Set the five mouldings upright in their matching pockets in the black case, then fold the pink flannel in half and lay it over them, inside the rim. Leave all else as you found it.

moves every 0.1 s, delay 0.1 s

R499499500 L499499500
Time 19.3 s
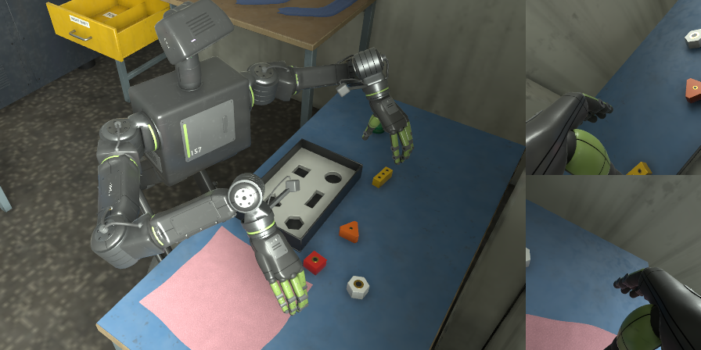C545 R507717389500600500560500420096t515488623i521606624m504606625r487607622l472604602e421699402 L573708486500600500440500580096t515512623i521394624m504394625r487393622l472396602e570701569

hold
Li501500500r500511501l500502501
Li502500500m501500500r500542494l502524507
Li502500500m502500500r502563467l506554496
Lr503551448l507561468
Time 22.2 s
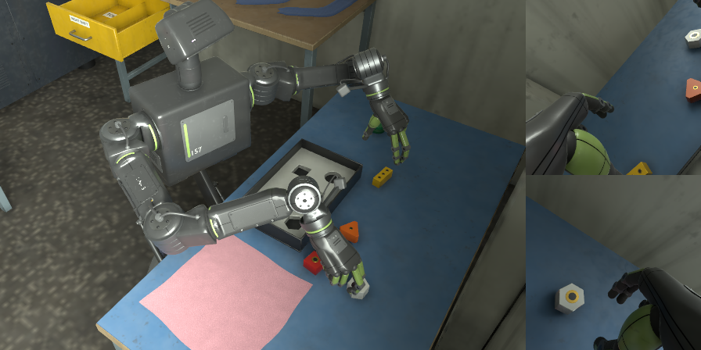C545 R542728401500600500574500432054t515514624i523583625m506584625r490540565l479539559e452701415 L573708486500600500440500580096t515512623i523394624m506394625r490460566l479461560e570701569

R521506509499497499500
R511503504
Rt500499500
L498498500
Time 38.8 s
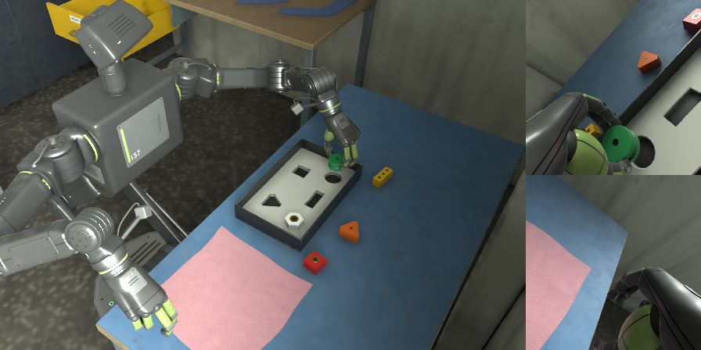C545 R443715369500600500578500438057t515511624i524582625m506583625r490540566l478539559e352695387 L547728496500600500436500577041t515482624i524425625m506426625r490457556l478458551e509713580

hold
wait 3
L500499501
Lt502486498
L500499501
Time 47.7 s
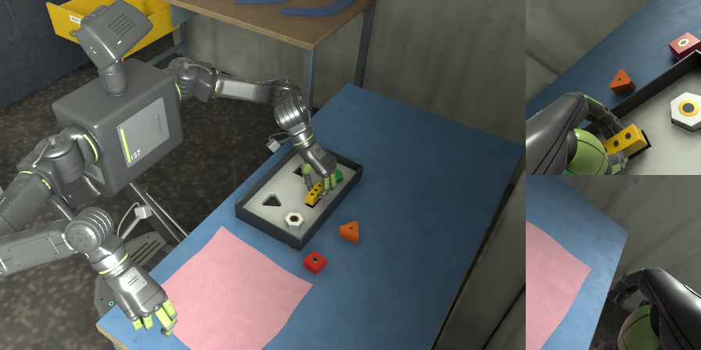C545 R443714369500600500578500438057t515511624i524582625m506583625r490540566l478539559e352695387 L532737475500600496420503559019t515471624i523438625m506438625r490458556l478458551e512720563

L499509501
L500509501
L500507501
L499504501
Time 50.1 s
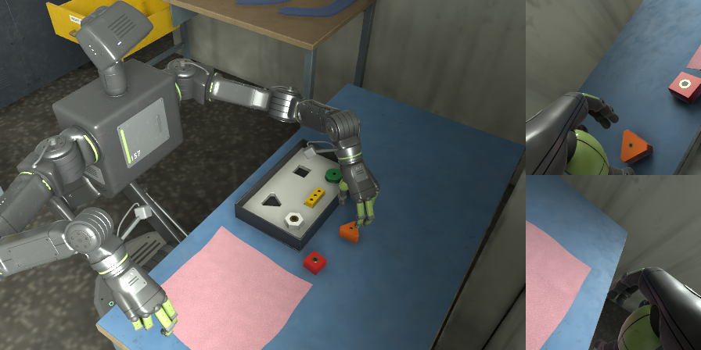C545 R443715369500600500578500438057t515511624i524582625m506583625r490540566l478539559e352695387 L551729447499600500455499589061t515492625i524415626m507416625r490460566l479461559e512708533

hold
hold
L500499502500500500500
hold
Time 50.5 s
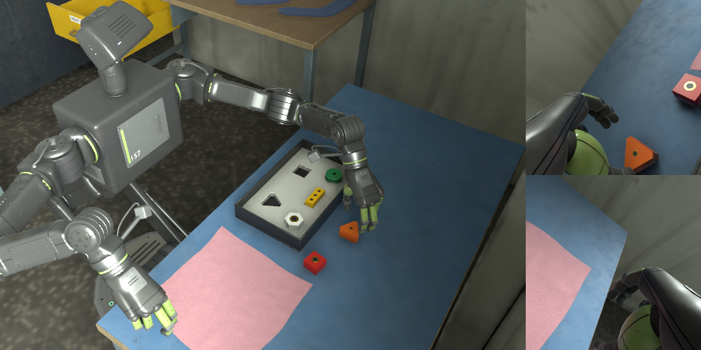C545 R443714369500600500578500438057t515511624i524582625m506583625r490540566l478539559e352695387 L553730445500600500457500590061t515492625i524415626m507416625r490460566l479461559e511708531

hold
L500505501m500499500
L499511502
L499516502
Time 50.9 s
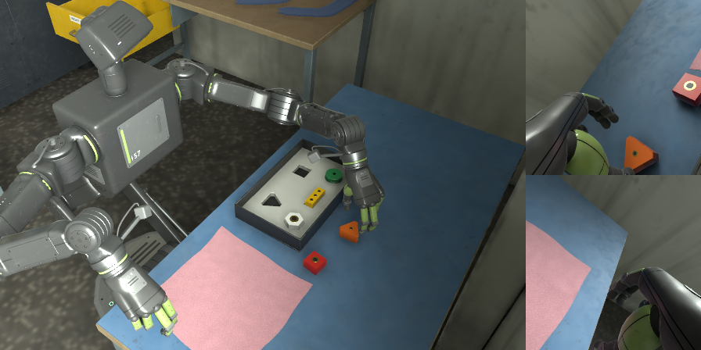C545 R443715369500600500578500438057t515511624i524582625m506583625r490540566l478539559e352695387 L553731445500600500458500591062t515492625i524415626m507415625r490460566l479461559e511708531

L499517502
L499515502500500499500
L500513501
L500512501
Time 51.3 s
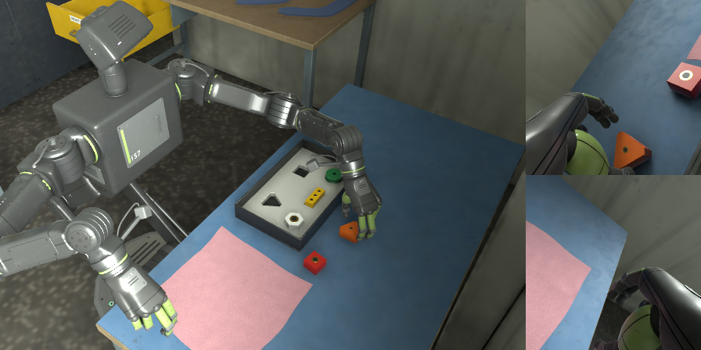C545 R443715369500600500578500438057t515511624i524582625m506583625r490540566l478539559e352695387 L553739445500600500457500591062t515492625i524415626m507415625r490460566l479461559e511713532

L499510501
L499506502
hold
hold
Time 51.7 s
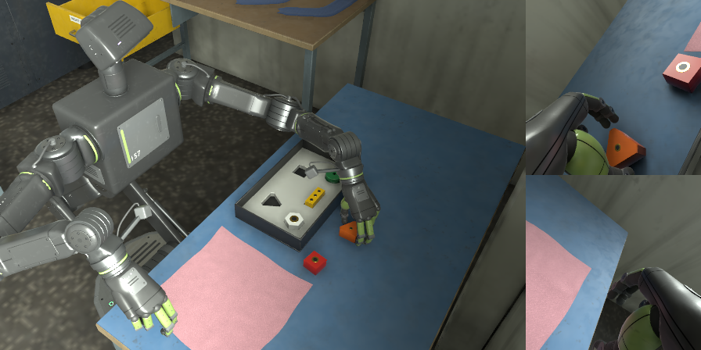C545 R443715369500600500578500438057t515511624i524582625m506583625r490540566l478539559e352695387 L553743445500600500458500591062t515492625i524415626m507415625r490460566l479461559e511715533

L500498501
Lt500495500i500505500m500506500
L500499501t500488500i500511500m500512500
L500500501t500499500i500500499m500501500
Lt501492499i500503499m500503499r500500499l500500499
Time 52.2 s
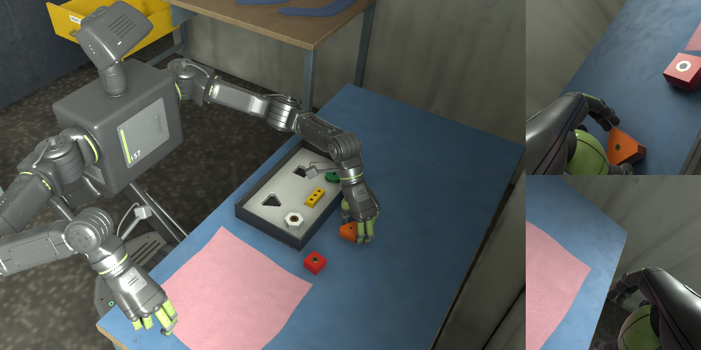C545 R443715369500600500578500438057t515511624i524582625m506583625r490540566l478539559e352695387 L553743445500600500457500590047t515485625i524422626m507423625r490460566l479461559e511715533

Lt501483497i499508499m499507498r500500497l501500498
Lt502473494i499515498m499514497l501500497
L499498501r500500497
L499491501t502478494i499516497m500509498r500500497l501499497
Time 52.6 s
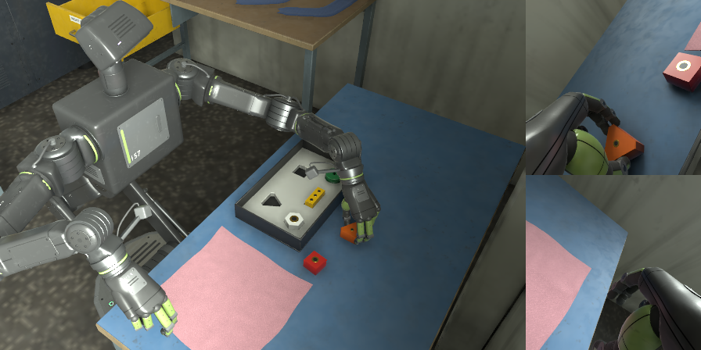C545 R443715369500600500578500438057t515511624i524582625m506583625r490540566l478539559e352695387 L553743445500600500457500591038t515478624i524422625m506428624r490460563l479461557e511715533

L499481502t502480496m500507499
L499469502500497500500t502482496i498515498m500505499r500500497l500499498
L495461504500494500500t502485497i498511499m501503500l500500498e503480499
L482464510500491500500t502489498i498509499m501501500r500499497l500500498e505485510
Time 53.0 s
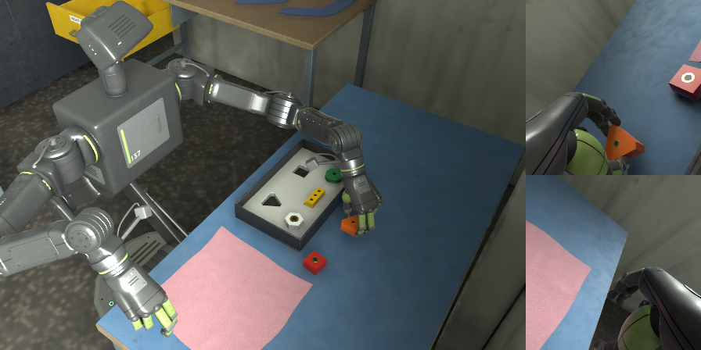C545 R443715369500600500578500438057t515511624i524582625m506583625r490540566l478539559e352695387 L552731445500600500454500589038t515478624i525423625m506429624r490460560l479460554e512709532

L468475519500489500500t502492499i498508499m501499500l500499498
L460487524500488500500t501495499i498507499m500499500r500499498
L456495526500487500500t501497499i499506499m500498500r500499499
L454499526500487501500t501497500
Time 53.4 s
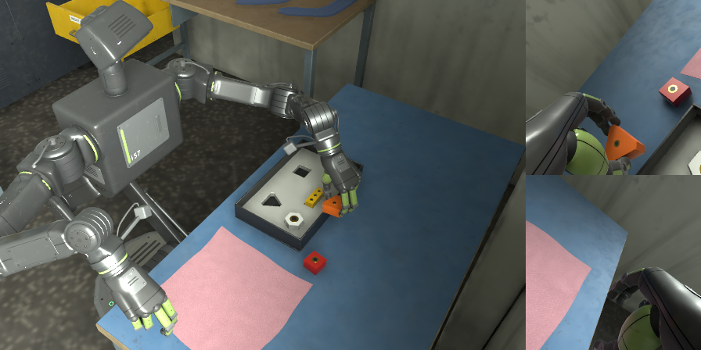C545 R443715369500600500578500438057t515511624i524582625m506583625r490540566l478539559e352695387 L538724453501600500440501580039t515479624i524422625m506428624r490459557l479459552e513709540

L454500525500487501500t501494499i499507499m501500500r500499500
L455500525500488501500t501489498i499508499m500503499
L455501526501488501500t502487498i499509499r499499499l500499500e501499509
L458503524501490501500t502487498m500504500l500499499e502491509
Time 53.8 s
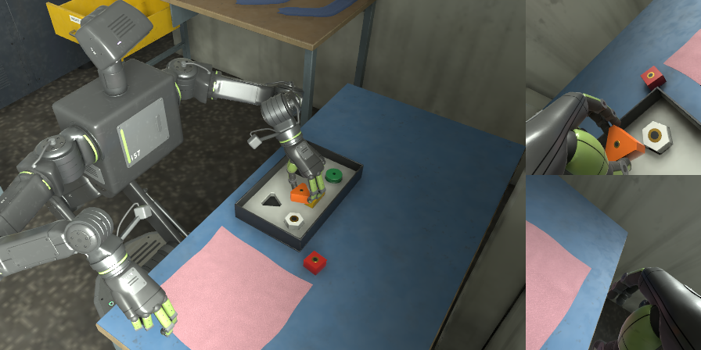C545 R443715369500600500578500438057t515511624i524582625m506583625r490540566l478539559e352695387 L519724464501600499426501567040t515480624i524423625m506427624r490458557l479459552e514712547

L462505522500492500500i499510499e503482511
L471507517500494501500t501488498e503482510
L481507512501496501500t501490498i498508499m500502499e502486506
L491504506t501492499i498507499m500501499e501492502
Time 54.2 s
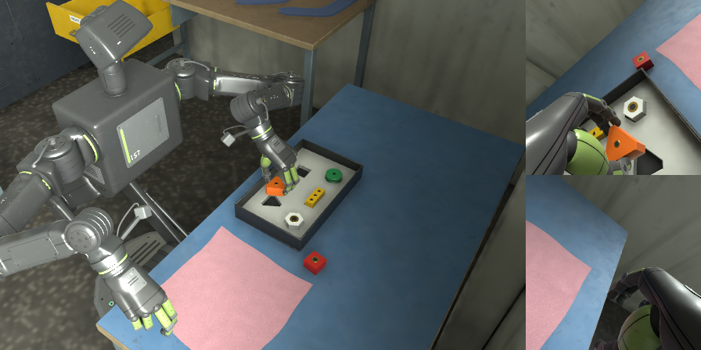C545 R443715369500600500578500438057t515511624i524582625m506583625r490540566l478539559e352695387 L504727472501600499419501558039t516480624i524423626m506428625r490457556l478458551e515707552

Lt501494499i499506499m500500499
hold
Lt501492499i499507499
L499500502t501490499i499508499m500502500
L499506503498500501500t501489498
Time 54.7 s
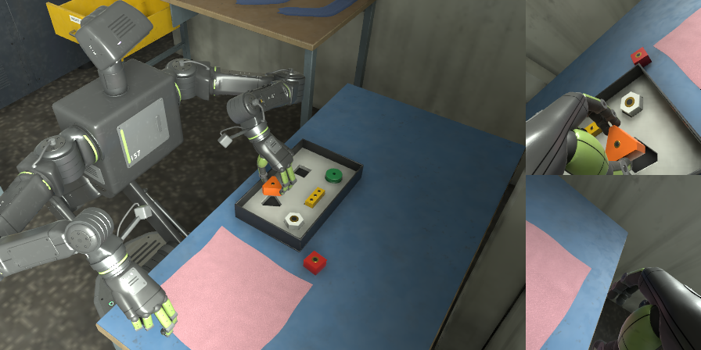C545 R443715369500600500578500438057t515511624i524582625m506583625r490540566l478539559e353695387 L503728473501600500418500558040t516480624i524423625m506427624r490457556l478458551e515705552

L499513504497501501500
L499516505496501501500t501491499
L500515505
L500512503498500500500t501493499i499507499m501501500
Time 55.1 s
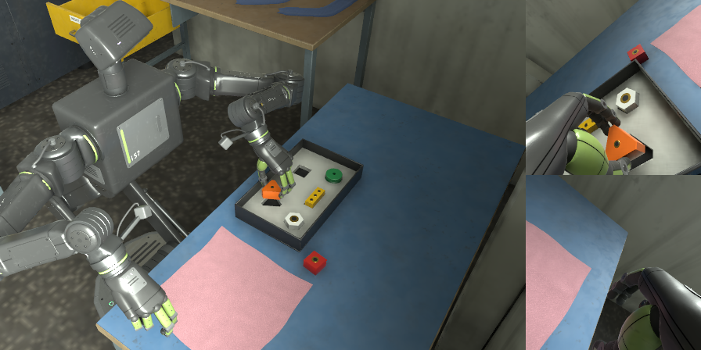C545 R443715369500600500578500438057t515511624i524582625m506583625r490540566l478539559e353695387 L503733474499600496419502558040t516480624i524423626m506428625r490457556l478458551e515708556

L499510501t501493499m501500500
L499509501t501494499i499506499
L500509501r500500501l501501501
L500509501t501495499
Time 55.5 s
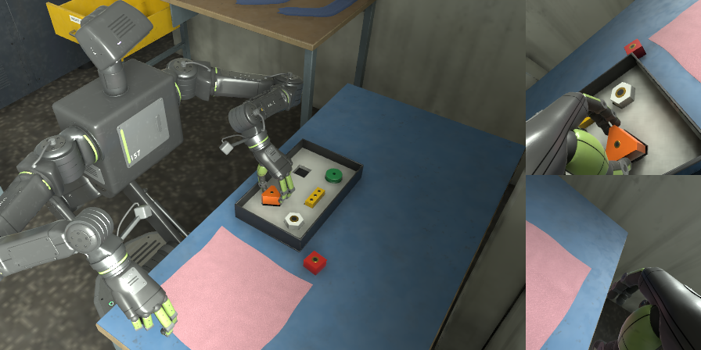C545 R443715369500600500578500438057t515511624i524582625m506583625r490540566l478539559e353695387 L502738474499600495419502558040t515480625i524423625m507427625r490457556l478458551e514712559

L500508502t501494499
L499504502t501492499
Lt501491499i499507499m500501500
L500500501t501490499r500500499l500499499
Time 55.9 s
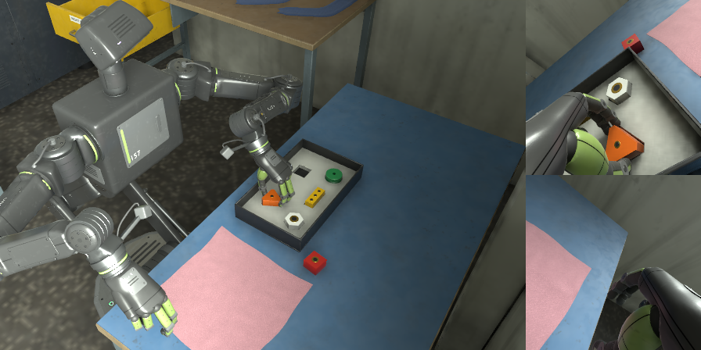C545 R443715369500600500578500438057t515511624i524582625m506583625r490540566l478539559e353695387 L503741474499600495419503558040t516481624i524423625m507427625r490458557l479459552e514713559

L500500501t501491499
Lt501493499i499506499
Lt500498500i500502500l500501500
L500499501t500501500i500499500m500499500r500500501l500501501
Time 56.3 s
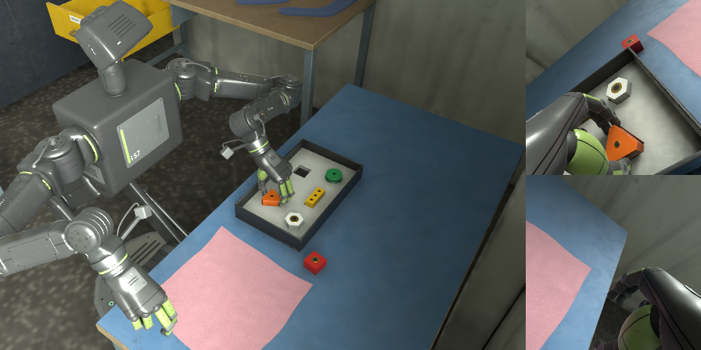C545 R443715369500600500578500438057t515511624i524582625m506583625r490540566l478539559e353695387 L503741474499600495419502558040t516480624i524423625m507427625r490458556l478458551e514713559

Lt500504500i500497500m500496500
L499498501t500505500i500495500m500494500
L499492502t500510500i500492500m500490500r500502503l500500502
L500483501t500508500i500495500r500503504l500500503
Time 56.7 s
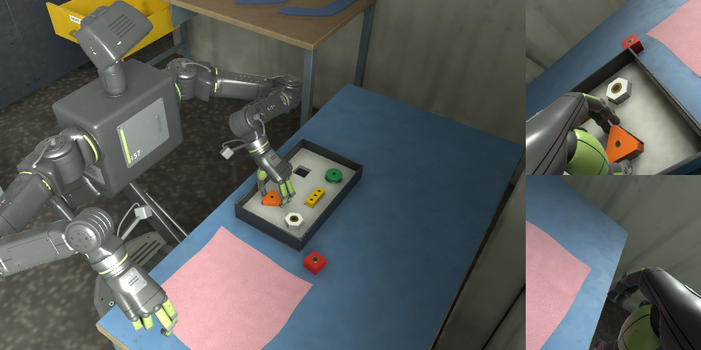C545 R443715369500600500578500438057t515511624i524582625m506583625r490540566l478539559e353695387 L502741474499600495419502558049t515484625i524419625m507423625r490458558l478459552e514713559

L502472497500501500500t500504500i500499500r500501506l501501503
L504466492501502500500
L511473478501503500500r500499503l500500502e502483477
L517485464501503500500r500500502l500500502e501488472
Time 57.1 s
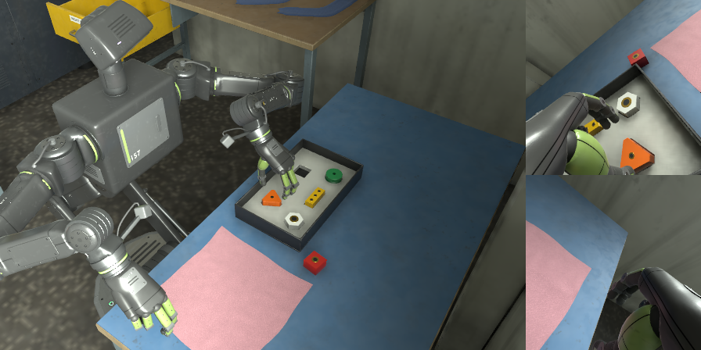C545 R443714369500600500578500438057t515511624i524582625m506583625r490540566l478539559e353695387 L504729471499600496420502560059t515490625i524416626m507416625r490460564l478460556e515708556

L521494457501503500500r500500502
L521498456501503499500l500500502
L521499457500504499500
L521499457500504499500l501500501
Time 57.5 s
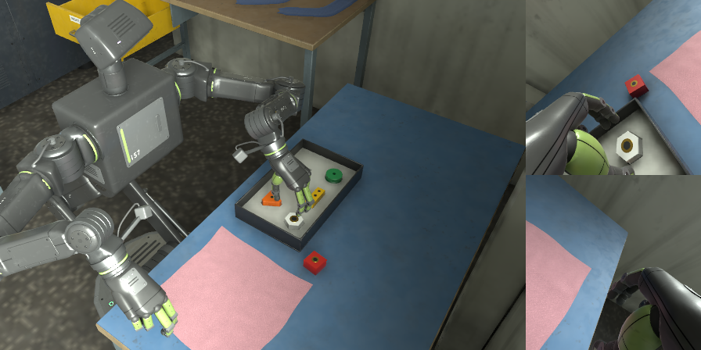C545 R443715369500600500578500438057t515511624i524582625m506583625r490540566l478539559e352695387 L513727452499600498423500564059t515490625i524416626m507416625r490460566l478460558e514704541

L522500456500503499500
L521501457500503499500l501501501
L520503460500503499500
L518506465500502499500
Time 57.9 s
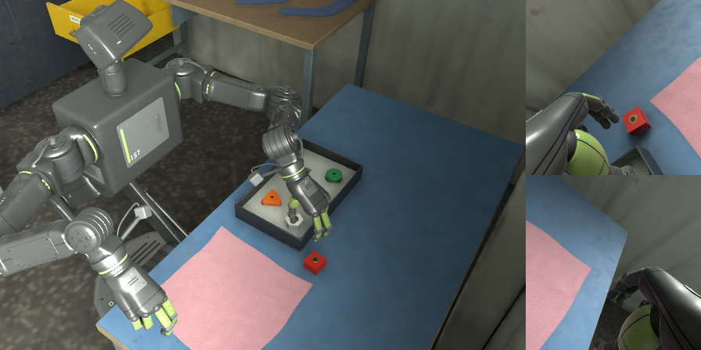C545 R443715369500600500578500438057t515511624i524582625m506583625r490540566l478539559e352695387 L522727432499600500427499568059t515490625i524416626m507416625r490460566l479460559e510702525

L513506474500501498500
L509504483
L505502492499501499500
hold
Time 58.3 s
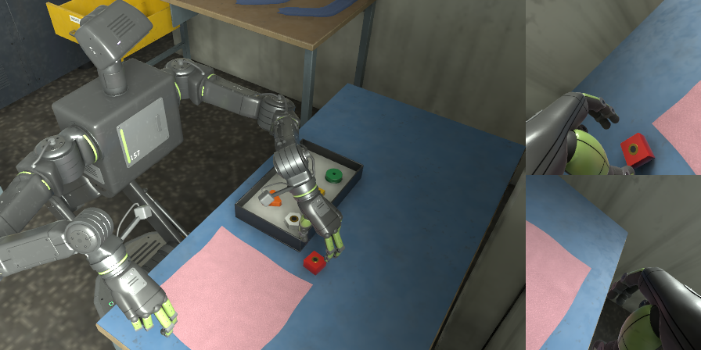C545 R443715369500600500578500438057t515511624i524582625m506583625r490540566l478539559e352695387 L527730421500600501428499569059t515490625i524416626m507416625r490460566l479461559e505701514

hold
hold
L500505502t500499500
L500512502t500494500i499503500m500503500e501504501
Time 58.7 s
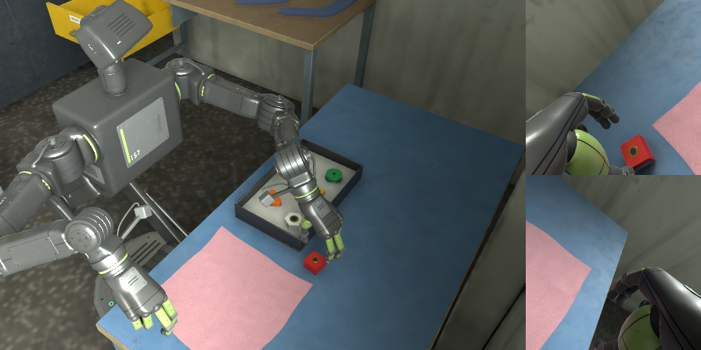C545 R443714369500600500578500438057t515511624i524582625m506583625r490540566l478539559e352695387 L527730421500600500428500570059t515490625i524416626m507416625r490460566l479461559e504701514

L500516502t500499500i499500500m500500501e501506503
L500517502500501500500t500493500i499504500m500503500r500500499l500500499
L499516502t500501500i500501500m500501500r500500501l500500501
L499514502m500501500l500500501
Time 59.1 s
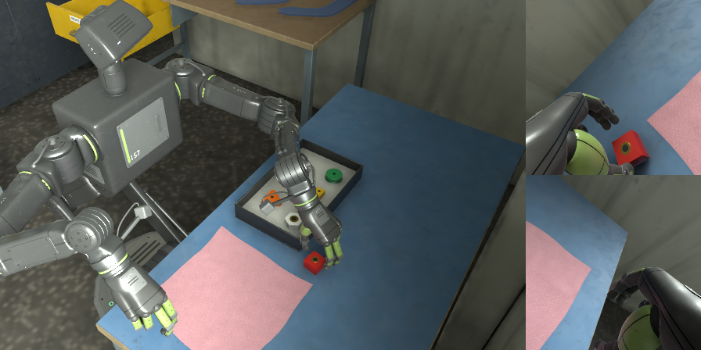C545 R443714369500600500578500438057t515511624i524582625m506583625r490540566l478539559e352695387 L527738422500600500429500570051t515485625i523419626m507419625r490460566l479461559e505705515

L499511502l500500501
L500510502
L500505501r500500499
L500501501
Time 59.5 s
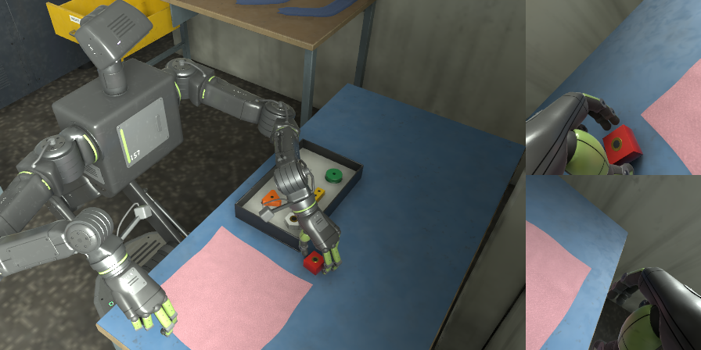C545 R443715369500600500578500438057t515511624i524582625m506583625r490540566l478539559e352695387 L527743422500600500429500570054t515488625i523419626m507418625r490460567l479461560e505707516

hold
hold
L500499502t500488500i500512500m500512500
L500500502
Lt500497500i500504500m500504500
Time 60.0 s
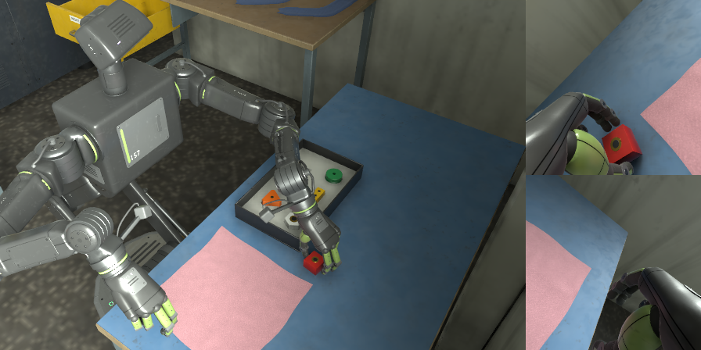C545 R443715369500600500578500438057t515511624i524582625m506583625r490540566l478539559e352695387 L527743422500600500429500570043t515482625i524425626m507424626r490460566l479461560e505708516

Lt500495499i500501499m500501499r500500499l500500499
Lt501485496i499505498m499505497r500500497l501500497
L500498501t502476493i499511497m499510496
L500490501m499510497r500500497l501499497
L499480501t502477493i499514497m500513496r500500497l501500497
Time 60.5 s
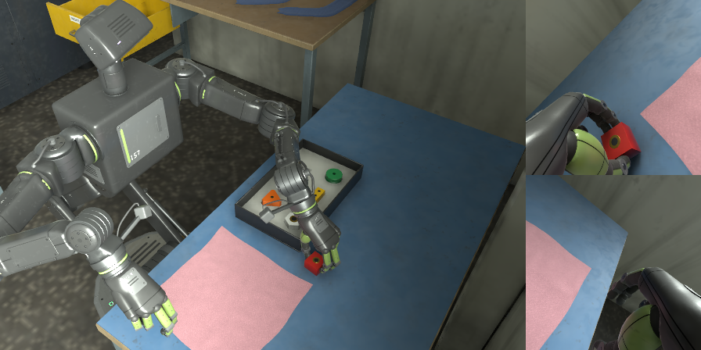C545 R443715369500600500578500438057t515511624i524582625m506583625r490540566l478539559e352695387 L527743422500600500429500570035t515477624i523427625m506427625r490460564l479461558e505708516

L499468502500499500500t501478494
L499460506r500500497l500500498
L499464522500498500500t501477494l500500498
L499474539500498500500m499512497r500499497l500500498e516490533
